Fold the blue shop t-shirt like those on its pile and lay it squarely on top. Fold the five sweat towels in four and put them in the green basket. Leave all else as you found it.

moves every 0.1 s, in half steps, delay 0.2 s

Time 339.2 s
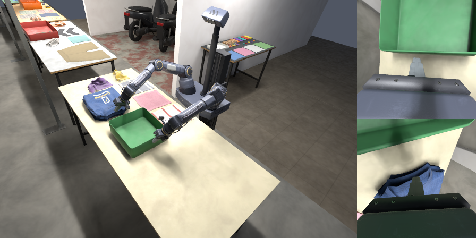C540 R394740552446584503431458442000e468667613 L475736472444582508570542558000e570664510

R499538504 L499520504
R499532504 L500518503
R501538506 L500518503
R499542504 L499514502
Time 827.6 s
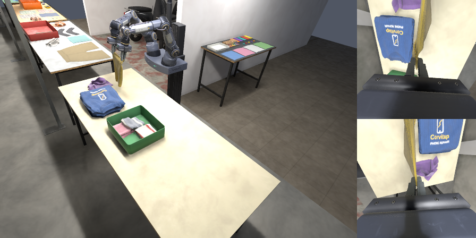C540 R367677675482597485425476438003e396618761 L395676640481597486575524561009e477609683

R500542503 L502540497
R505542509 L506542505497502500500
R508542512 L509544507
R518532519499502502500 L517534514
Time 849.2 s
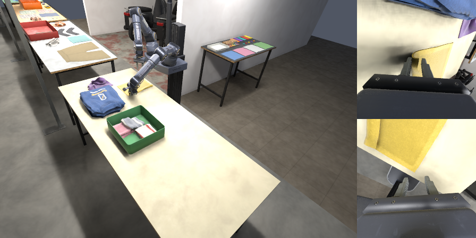C540 R417731718500600500402500522043e407610764 L406751634467583545450444566026e474658650

L507460495480498484509
L498456506475496480500
L497454508472496480504
L495458509474498482500
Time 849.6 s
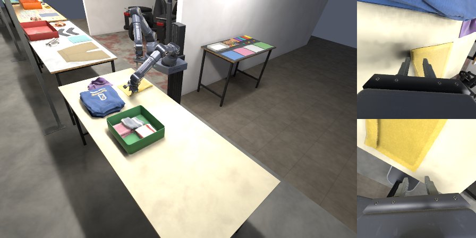C540 R418731718500600500402499522043e407610764 L409744630471588538447452570035e474650652

L493462512476498481500
L486468524480498484500
L477472535483500486503
L473480540486500489500
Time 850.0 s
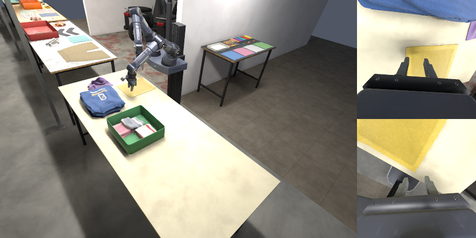C540 R417731718500600500403499522043e407610764 L408736632483596520440474575039e469636661

L469484542487500490500
L471488543489500491500
L472492542491500493500
L480496532494500495500
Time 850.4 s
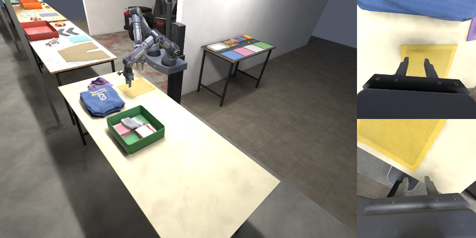C540 R417731718500600500402499522043e407610764 L403732639492599510438488577042e462629669

L485498522495500496503
L493498512
hold
hold
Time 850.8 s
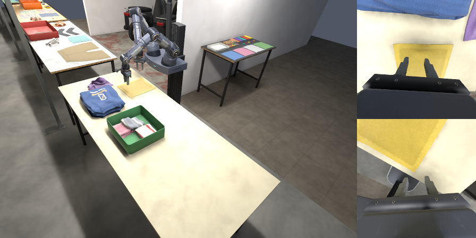C540 R417731718500600500402500522043e407610764 L398731646496600504437494578042e456628675

hold
hold
R505500497500504500500 L499500504
R511500489500508500500 L496504505
R521502476500516500500 L493510509498498499500
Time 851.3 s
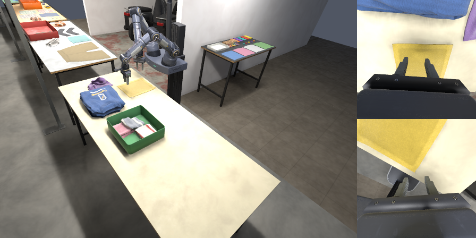C540 R417731718500600500402500522043e407610764 L397731646497600504437495578045e456627675

R530504468500522500500 L490514513497496498500
R535508462500528500500 L487518513495496496500
R538512459500532500500 L487522513
R538514459498532499500 L488526516497498498500
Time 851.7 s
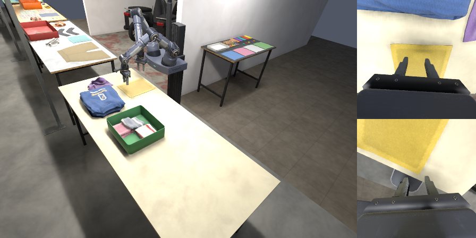C540 R421732713500600500405500533043e410611760 L396733647497600503436496577045e454629676

R537518460498532499500 L490528513497496498500
R533522462499532502500 L490528513
R531530464499530502500 L490528510
R532540466500526500500 L491530511
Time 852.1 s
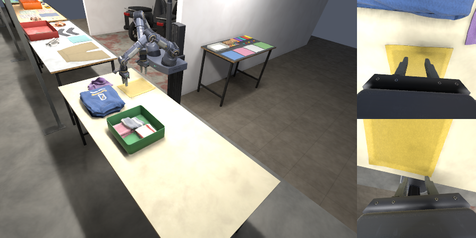C540 R429735705500600500416500554043e418615752 L393739650500600501434499576045e449632678

R528548471498524499500 L493530509499498502500
R520546478498520499500 L495526509
R515538484500514500500 L498518506
R508520493 L499508504
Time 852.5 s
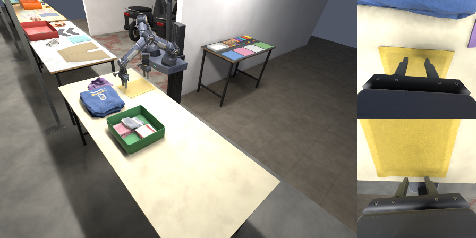C540 R436743697500600500428500570043e425622743 L391745651500600500434500575045e445636678

R503506500 L500502503
hold
hold
R500504503 L500504503
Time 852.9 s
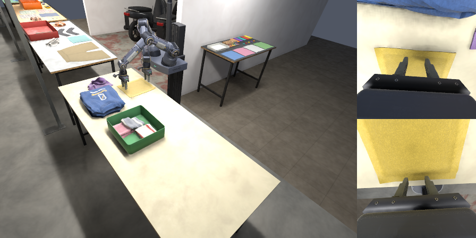C540 R438749695500600501433499574043e428626739 L390748652499600500433499575045e444638678

R500510503 L500510503
R500514503 L502514501
R500516503 L500516500
R500518503 L500516503
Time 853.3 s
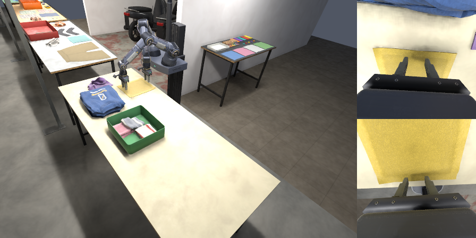C540 R438750695500600501433500574043e428627739 L390750652499600500433499575045e444638677

R499518502 L500516503
R499516502 L502516501
R500516503 L502516501
R502514501 L500514503
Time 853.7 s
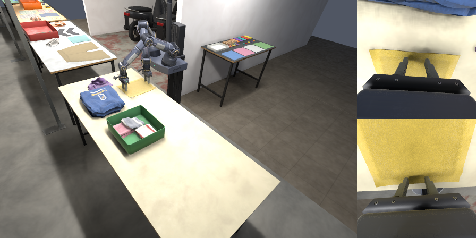C540 R438754695500600501433499574043e428630737 L390753652499600500433499575045e443641677

R502510501 L499510502
R500508503 L500508503
R500508503 L500506503
R500506503500502500500 L500504503500500500497
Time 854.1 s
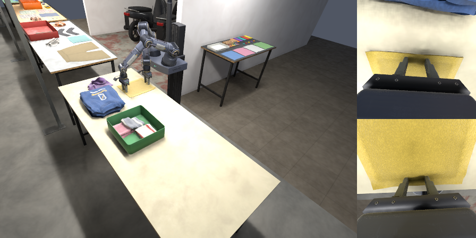C540 R438757695500600501433500574043e428632735 L390757652499600500433499575045e442643676

L502502501501500498509
hold
hold
hold
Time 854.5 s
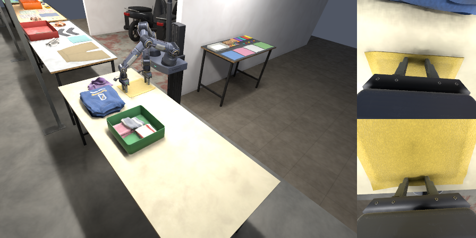C540 R438757694500600500433500574043e428632735 L390757652500600500433499575044e442644676

hold
hold
R500506503500500500496 L500502503500500500496
hold
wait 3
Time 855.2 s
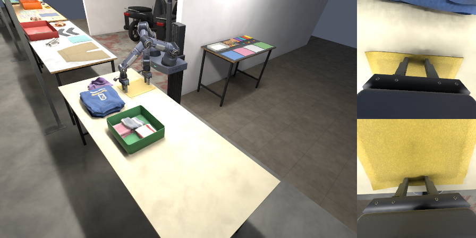C540 R438757694500600500433500574043e428632735 L390757652500600500433500575044e442644676

hold
R499506504500500500495 L500502503500500500496
hold
hold
hold
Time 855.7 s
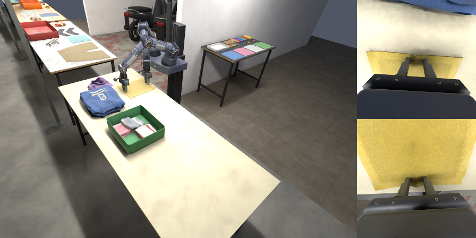C540 R438757694500600500433500574036e428632735 L390757652500600500433500575036e442644676

R499506504500500500497 L500502503500500500496
hold
hold
hold
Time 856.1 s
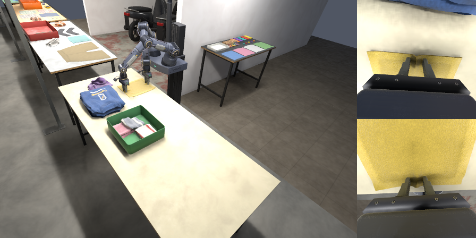C540 R438757694500600500433500574033e428632735 L390757652500600500433500575033e442644676

R502506504502500501495 L502502504500500500496
hold
hold
hold
R502506504500500500496 L500502503500500500496
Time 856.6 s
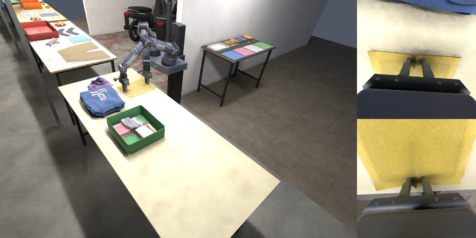C540 R438757694500600500433500574028e429632735 L390757652500600500433500575029e442644676

hold
hold
hold
R501506506500500500496 L500502503500500500496
hold
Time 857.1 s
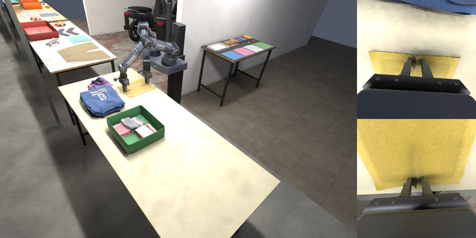C540 R438757694500600500433500575025e429632735 L390757652500600500433500575025e442644676

hold
hold
R499506504500500500496 L502502501500500500496
hold
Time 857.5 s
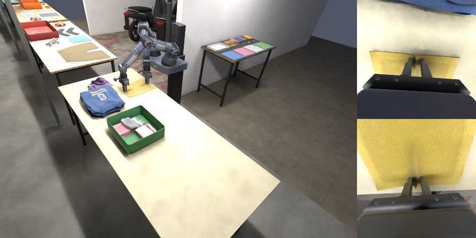C540 R438757694500600500433500575021e429632735 L390757652500600500433500575021e442644676

hold
hold
R501506506502500501496 L500502503500500500497
hold
hold
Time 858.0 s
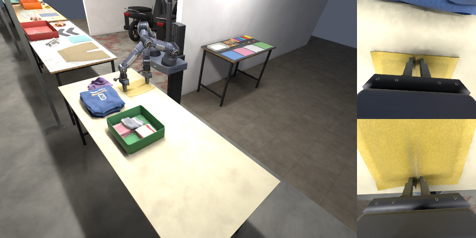C540 R438757694500600500433500575018e429632735 L390757652500600500433499575018e442644676

R502506504501498498500
R502506504501498498496 L500502503498500499495
hold
L502502504500500500500
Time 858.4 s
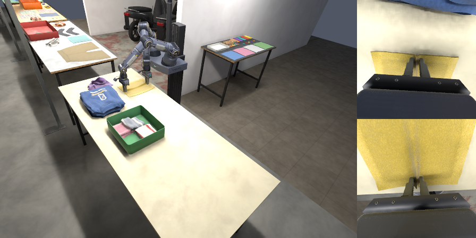C540 R438757694499600500433500575014e429632735 L390757652500600500433499575015e442644676

hold
R499506504500500500497 L500502503500500500497
R499506504500500500497
hold
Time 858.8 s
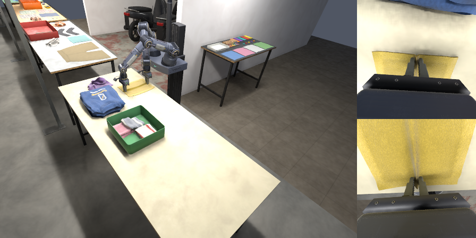C540 R438757694500600500433500574011e428632735 L390757652500600500433500575010e441644676

hold
R501506506500500500497 L500502503500500500497
hold
hold
